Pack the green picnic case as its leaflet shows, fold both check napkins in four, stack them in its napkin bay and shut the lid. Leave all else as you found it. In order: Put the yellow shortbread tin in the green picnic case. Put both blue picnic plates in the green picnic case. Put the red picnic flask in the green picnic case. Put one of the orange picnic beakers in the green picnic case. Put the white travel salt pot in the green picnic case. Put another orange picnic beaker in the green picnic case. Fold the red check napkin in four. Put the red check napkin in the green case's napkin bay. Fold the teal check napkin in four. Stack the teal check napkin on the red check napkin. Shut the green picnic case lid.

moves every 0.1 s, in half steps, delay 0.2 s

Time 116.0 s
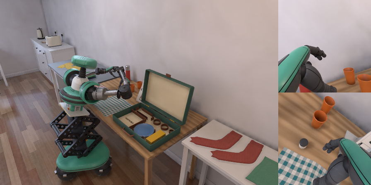C528 R459713674471595488574530560080t514499624i524594626m507594626r490540566l479539560e472677582 L439701742581558490444570456084t515503624i524404625m506404625r490460566l479461559e307720744

Le488454517
L499500498e485442520
Le488444517
Le491446513
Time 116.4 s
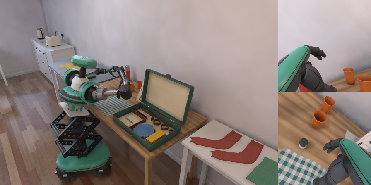C528 R459713674471595488574530560080t514499624i524594626m507594626r490540566l479539560e472677582 L439701742581558490445571456084t515503624i524404625m506404625r490460566l479461559e306715745

Le494452510
L500500500e495458509
L500500500e496462506
Le498466505
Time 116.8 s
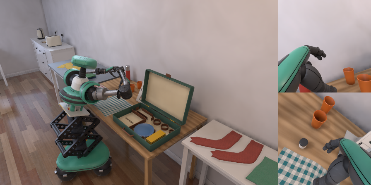C528 R459713674471595488574530560080t514499624i524594626m507594626r490540566l479539560e473677582 L439701741581557490445571456084t515503624i524404625m506404625r490460566l479461559e304705748

Le500466504
hold
hold
hold
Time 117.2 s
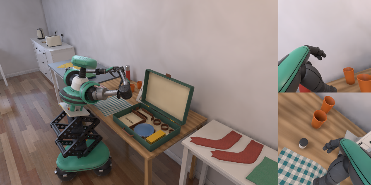C528 R459714674471595488574530560080t514499624i524594626m507594626r490540566l479539560e473677582 L439701742581557490445571456084t515503624i524404625m506404625r490460566l479461559e303697750

hold
R518498523504500498500 L487490524492492497500
R538496546506500495500 L473478549481482494500
R555494567508500494500 L464472564475476490500
R562492577510500493500 L463470565474474488500
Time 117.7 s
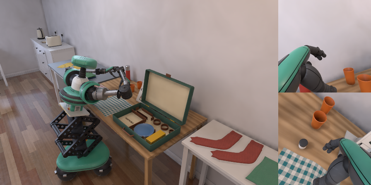C528 R460713675472595489574529560080t514499624i524594626m507594626r490540566l479539560e473677583 L438700743582557491446570453084t515503624i524404625m506404625r490460566l479461559e302696749

R567492583512502492500e504496558 L462468568474472488500
R568492585514502491500e501494557 L464464567474472488500
R568494585513500489500e499498563 L465460566474472488500
R568496585513500489500e498502563 L467460565475472490500
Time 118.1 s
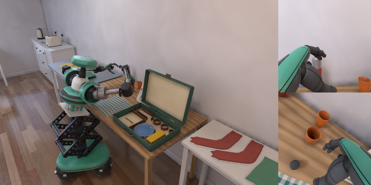C528 R473712691476597495575523562080t514499624i524594626m507594626r490540566l479539560e474677594 L430694757587548497462564433084t515503624i524404625m506404625r490460566l479461559e295690746

R567496587515502490500e494502565 L475456563475472490500
R567494587515502490500e490504571 L490458556474472488500
R565496588513500489500e484504572 L519486540474474488500
R563500587513500489500e480504577 L546526522475474490500e577558538
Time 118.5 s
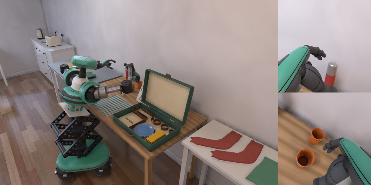C528 R487711709481598503577513563080t514499624i524594626m507594626r490540566l479539560e473677607 L424685771591541507483552416084t515503624i524404625m506404625r490460566l479461559e292686744

R555502580512502492500 L560552513475472490500e592564538
R542502564510502493500 L557562508474472488500e593566526
R524500535 L552568506474472488500e586568516
R508498512 L546570509474472488500e586564507
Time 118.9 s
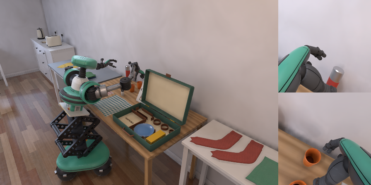C528 R500711727486599510577504563080t514499624i524594626m507594626r490540566l479539560e469678624 L431688778592536517504536407084t515503624i524404625m506403625r490460566l479461559e305696750

L546572511474472488500e582560500
L545570516474472488500e579554493
L541568516475474490500e574546488
L535560512478478491500e562538485
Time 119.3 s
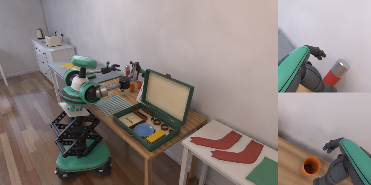C528 R503712732488598513577501563080t514499624i524594626m507594626r490540566l479539560e467678628 L441702781590532529525516405084t515503624i524404625m506404625r490460566l479461559e322709752

L521536507487486495500
L506512504
L499500498500498500500
hold
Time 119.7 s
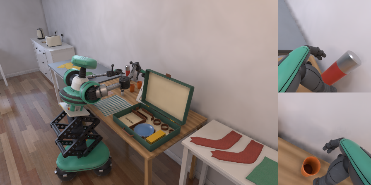C528 R503712732489598513578501563080t514499624i524594626m507594626r490540566l479539560e467678628 L448715784587531538540500408084t515503624i524404625m506404625r490460566l479461559e335717750

hold
R497518504 L511510513
R493538508 L523518524
R492550511 L532522524
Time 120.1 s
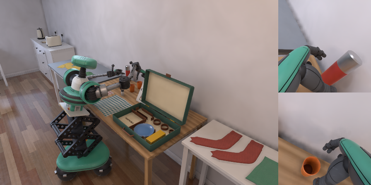C528 R503712732489598513578501563080t514499624i524594626m507594626r490540566l479539560e467678628 L448715784587531539541500409084t515503624i524404625m506404625r490460566l479461559e335717750

R493550508 L536516520
R494546505 L537512517
R494544505 L537510516e533500495
R494540505 L537512516e533498495
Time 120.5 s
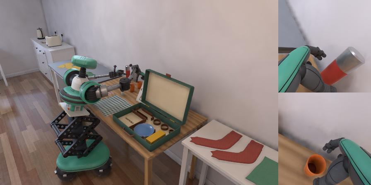C528 R501721734489599513578501563080t514499624i524594626m507594626r490540566l479539560e467682629 L454719788587531539541500409084t515503624i524404625m506404625r490460566l479461559e341719749

R494538505 L534512515e530500494
R497524504 L520506508
L505500502
hold
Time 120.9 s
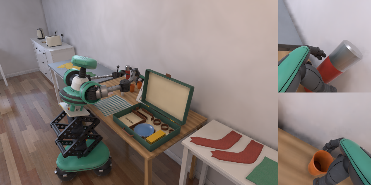C528 R500730735489598513578501563080t514499624i524594626m507594626r490540566l479539560e467686629 L462722792587531539541500409084t515503624i524404625m506404625r490460566l479461559e348719747

Rt501502500i500499500m500498500 Lt500497500i500503500m500503500
Rt501508500i500494500m500492500 L500500500t500491500i500509500m500509500
Rt500511500i500490500m500488500 Lt500488500i500512500m500512500
Rt500511500i500490500m500488500 Lt500488500i500512500m500512500
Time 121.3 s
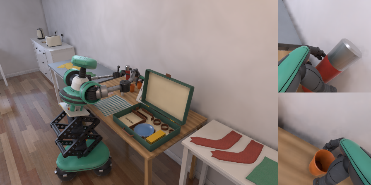C528 R500731735489598513578500563079t515500624i524594626m507594626r490540566l479539560e467687629 L463722792587531539541500409083t515502624i524405625m506404625r490460566l479461559e349719747

Rt500510500i500490500m500495500 Lt500488500i500512500m500512500
Rt500503500i500497500m500495500 Lt500489500i500505500m500510500
Rt500498500m500499500 Lt499500500i499500500m500501500
Rt501508499i499496499m500494498r500500499l500501499 Lt501490499i499504500m500504499r500500498l500499499
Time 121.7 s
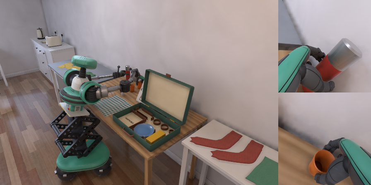C528 R500731735489598513578501563055t515512625i524583626m507582626r490540566l479539560e467687629 L463722792587531539541500409054t515488624i524419625m506418625r490460566l479461559e349719747

Rt501521497i499490499m500490498r500500497l501500498 Lt502479496i499510498m499509497r500500497l500500498
Rt502530494i499487498m499487496l501500497 Lt502473495i499514498m499513497l501500497
Rm499487497r500500497l501500497 Lr500500497l501499497
Rt502529494i498484498m499484497r500500497 Lt502472493i499517497m500517496r500500497l501499497
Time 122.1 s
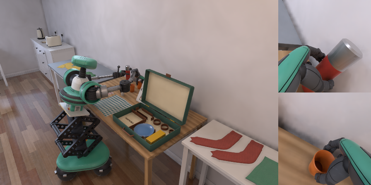C528 R500731735489598513578501563053t515512624i524581625m507580625r490540565l479539559e467687629 L463722792587531539541500409051t515486624i523420625m506419625r490460564l479461558e349719747

Rm500485497r500500497l501500497 Lr500500497
Rt502526495i499486498m500486497r500500497 Lr500500497l500500498
Rt501523496i499488498m500488497r500500497l500500498 Li499516498l500500498
Rt501520497i499490499m500490498l500501498 Lt502471494r500499497
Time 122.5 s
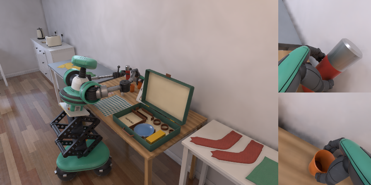C528 R500731735489598513578501563051t515514624i524580625m506579625r490540561l479539556e467687629 L463722792587531539541500409050t515485624i524421625m506420625r490460561l479460555e349719747

Rt501517498i499491499m500491498r500501498
Rt501516498i499492499m500492498 L499498498m499515496l500499499
R497496499t501515498l500501499 Lr499499499
Rt501517498r499501499
Rt501519497i500491499m500491498
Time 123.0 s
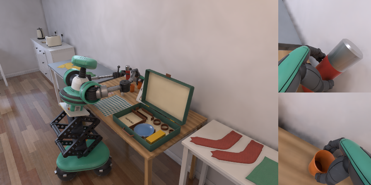C528 R500731735489598513578501563052t515513624i524580625m506579625r491540558l479540552e467687629 L463722792587531539541500409050t515486624i524422625m507421625r491459557l479460552e349719747

Rt501521497i500490499m500490498r499501499l500501499 Lr500499499l500499499
Rr500501499 L499498498
R500484500i499490499r500502499l500501499 L499484498
R500458500 L499462498
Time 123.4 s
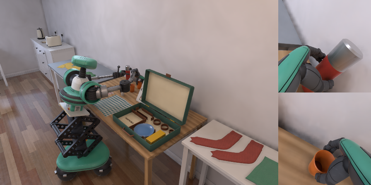C528 R500731735489598513578500563052t515513624i524580625m506579625r490541557l479541551e467687629 L463722792587531539541500409050t515486624i524422625m506421625r490458556l478459551e349719747

R494434492e501466493 L492438493501502502500
R486420480e506460479 L480430483504506507500
R477416462e512462461 L463428469505510515500
R471416445e517464447 L448430457509514522500
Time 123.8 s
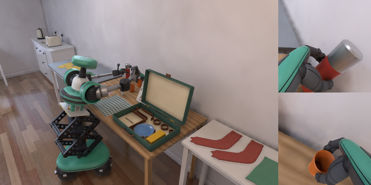C528 R499721734489598513578500563052t515513624i524580625m506579625r490543556l478542551e467683629 L462714791587533538540501408050t514486624i524422625m506421625r490457556l478458551e349717748

R469420426 L441432447509518527500t505470493
R468432411 L436434442510520529500e447456519
R471450399 L436436442510520531500e451454517
R474464392 L436436442510520531500e455456513
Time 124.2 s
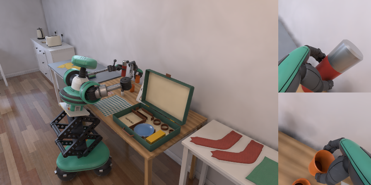C528 R495706724489598514578500563052t515513624i524580625m506579625r490543556l478542551e471676618 L453702783584543532531510406050t514486624i524422625m506421625r490457556l478458551e340711752

R479478388t501520497 L435438440510520531500e461458510
R482484386 L435438440510518531500e466458508
R486492384 L435440440509518531500e474458506
R488496384 L436438442508520530500e475458503
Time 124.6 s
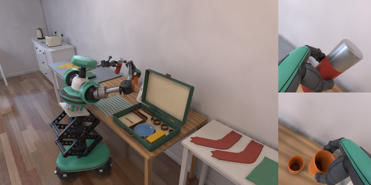C528 R489698700489598514578499563052t515513624i524580625m506579625r490543556l478542551e474674597 L438688769576560524512523403050t515486624i524422625m506421625r490457556l478458551e331702755

R490502383 L436440442510520531500e486462503
R492504384 L436438442510518531500e493460504
R497510384 L442444446510516529500
R499510385 L450450453507514523500
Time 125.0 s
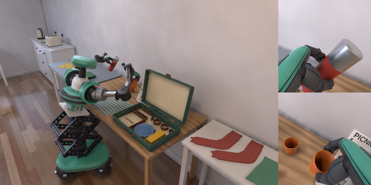C528 R487697676489598514578499563052t515513624i524580625m506579625r490543556l478542551e471677575 L425676757565574518494529405050t515486624i524422625m506421625r490457556l478458551e326693756

R499510385 L465466466503510516500
R501510384 L482482486502506508500
R506512384 L495494498
R508510385
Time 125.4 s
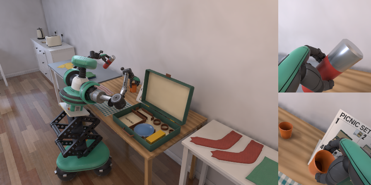C528 R487699652489598514578500563052t515513624i524580625m506579625r490543556l478542551e460682553 L416668748555582516481531407050t515486624i524422625m506421625r490457556l478458551e327687756

R513506385
R517502385e422526445
R520498395e433524459
R519496411e452520474
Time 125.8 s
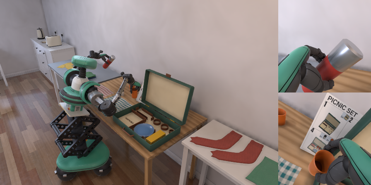C528 R489701628489598514578500563052t515513624i524580625m506579625r490543556l478542551e443686536 L415668748555582516480531407050t515486624i524422625m506421625r490457556l478458551e326687756

R514496438
R507498470
R501498493499500498500
hold
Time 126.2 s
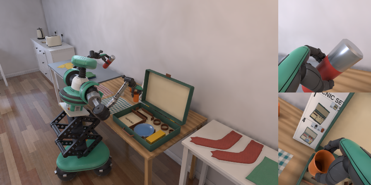C528 R493701612488598514577500563052t515513624i524580625m506579625r490543556l478542551e432691530 L415668748555582516480531407050t515486624i524422625m506421625r490457556l478458551e326686756

hold
B500499500
B499495500
B498490500
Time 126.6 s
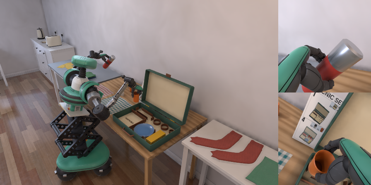C528 R493701612489598514577500563052t515513624i524580625m506579625r490543556l478542551e432691530 L415668748555582516480531407050t515486624i524422625m506421625r490457556l478458551e326686756

B497484501
R502500495 B496478501
B495472500
B494467500
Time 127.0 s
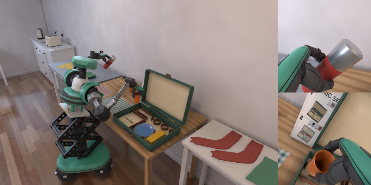C528 R495701608489599513577500563052t515513624i524580625m506579625r490543556l478542551e434691526 L417668744555582516480531407050t515486624i524422625m506421625r490457556l478458551e328686753

B494462501
B493457501
B492453501
B491450501
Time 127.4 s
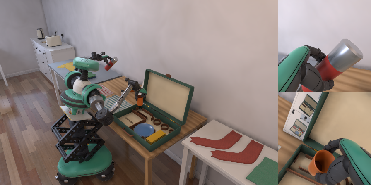C528 R501701597489599513577500563052t515513624i524580625m506579625r490543556l478542551e440691515 L423668733555582516480531407050t515486624i524422625m506421625r490457556l478458551e334687741

B491447501
B490444501
B490441501
B489439501
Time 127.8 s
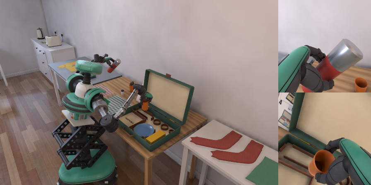C528 R513701576489599513577500564052t515513624i524580625m506579625r490543556l478542551e451691497 L435668713555582516481531407050t515486624i524422625m506421625r490457556l478458551e344686722

B489438501
B489438501
B490438501
B489439501
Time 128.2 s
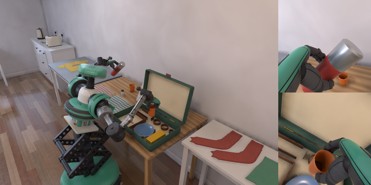C528 R526701554489598513577500564052t515513624i524580625m506579625r490543556l478542551e463691474 L447668690555582516481531407050t515486624i524422625m506421625r490457556l478458551e356687700

B489440501
B490441501
B491443501
B491446501
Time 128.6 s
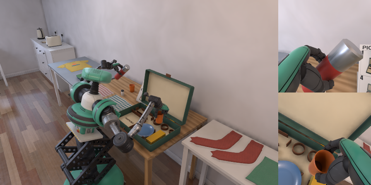C528 R538701531489598513577500564052t515513624i524580625m506579625r490543556l478542551e476691452 L459668667555582516481531407050t515486624i524422625m506421625r490457556l478458551e369687677

B491449501
B491453501
B492457501
B493461501
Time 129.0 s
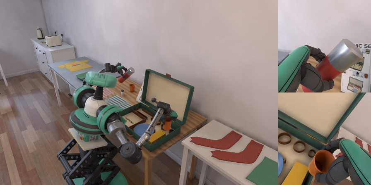C528 R550701512489598513577500564052t515513624i524580625m506579625r490543556l478542551e488691432 L470668648554582517481531407050t515486624i524422625m506421625r490457556l478458551e380687657

B494466501
B495472500
B496477500
B497483500
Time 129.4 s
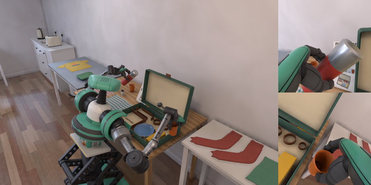C528 R558701499489598513576500565052t515513624i524580625m506579625r490543556l478542551e497691417 L478668634554582517482531407050t515486624i524422625m506421625r490457556l478458551e388686642

B498488501
hold
hold
hold
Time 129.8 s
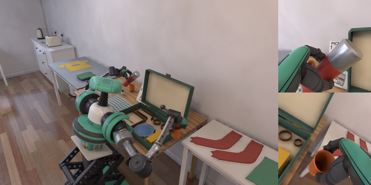C528 R561701493489598513576500565052t515513624i524580625m506579625r490543556l478542551e501691411 L481668628554582517482531407050t515486624i524422625m506421625r490457556l478458551e391686635

hold
hold
L516518483503506510500
L532542471505512520500
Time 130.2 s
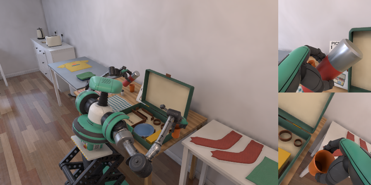C528 R561701493489598513576500565052t515513624i524580625m506579625r490543556l478542551e501691411 L481668629554582517482531407050t515486624i524422625m506421625r490457556l478458551e391686635

L547558459509518527500
L555562453510520531500e557492499
L556564450510520531500e556486497
L554564451509520531500e560492495
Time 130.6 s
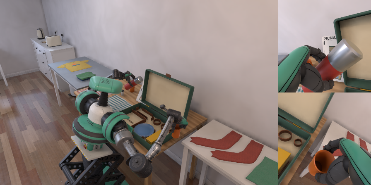C528 R561701493489599513576500565052t515513624i524580625m506579625r490543556l478542551e501691411 L488678623543589516468531410050t516486624i524422625m506421625r490457556l478458551e398688635

L549570454509520531500e563504492
L547574455509520531500e557498490
L544578454509520531500t501470493i498515497m500514497e554488487
L542578455509522531500e554498487
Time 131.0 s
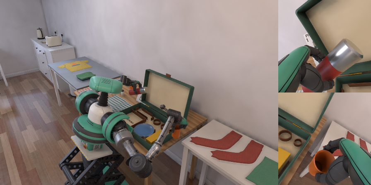C528 R561701493489599513576500565052t515513624i524580625m506579625r490543556l478542551e501691411 L499693613524596517449527418050t516486624i524422625m506421625r490457556l478458551e411686634

Rt502520497i498490499m501491498 L539578457510522531500e561508479
L539578457510520531500e559514480
L536572460509518527500e557512476
L530564465507516523500e548514479
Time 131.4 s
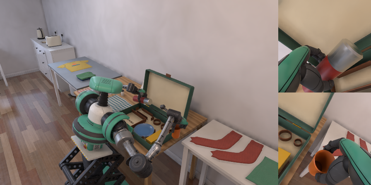C528 R561701493489599513576500565052t515513624i524580625m506579625r490543556l478542551e501691411 L507711604504598522432518429050t515486624i524422625m507421625r490457556l478458551e423686631

L517534480504510513500
L504508494
L497496499500500500500
hold
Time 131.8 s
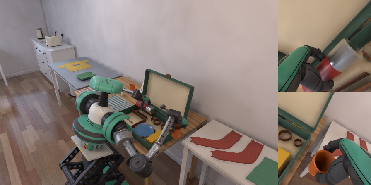C528 R561701493489598513576500565052t515513624i523580625m507579625r490543556l478542551e501691411 L512722599492596526424511436050t515486624i524422625m507421625r490457556l478458551e433689627

L500500500
L500512500500498500500
L499526498500496500500
L497532499
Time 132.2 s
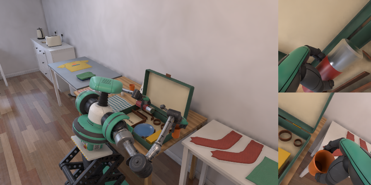C528 R561701493489598513576500565052t515513624i523580625m507579625r490543556l478542551e501691411 L512722599492596526424511436050t515486624i524422625m507421625r490457556l478458551e433689627

L497532499500498500500
L496524502500498500500
L496518502501498502500
L496516502507500505500
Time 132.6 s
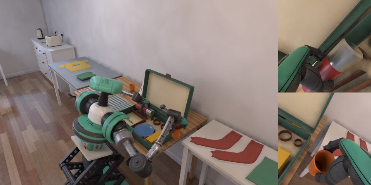C528 R561701493489598513576500565052t515513624i523580625m507579625r490543556l478542551e501691411 L511729599491596526425511435050t515486624i524422625m507421625r490457556l478458551e433692627

L498514501511500508500
L500506500
hold
L500500500
